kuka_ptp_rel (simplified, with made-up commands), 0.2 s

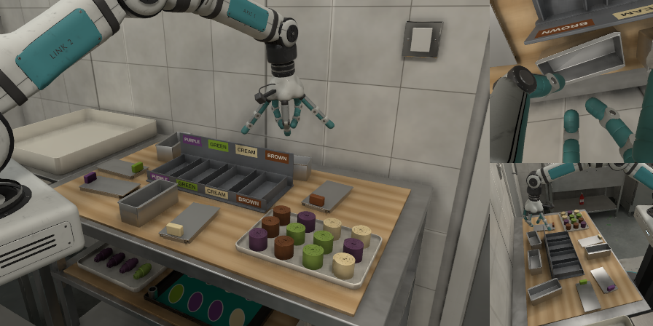R joints 0 51 59 1 61 -38, 791 14 159, 16 1 -99, 78 61 13, 34, tips 0 -25 147, 113 -37 129, 14 20 146, -14 20 146, -113 -37 129. Torso joints 713. Base. Camera -31 -641 492, 65 65 -39, 70 -71 -2

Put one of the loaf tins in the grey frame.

PTP_REL {A1 0.24, A2 3.49, A3 -5.18, A4 -0.09, A5 0.77, A6 3.32}
GRIP(34.3)
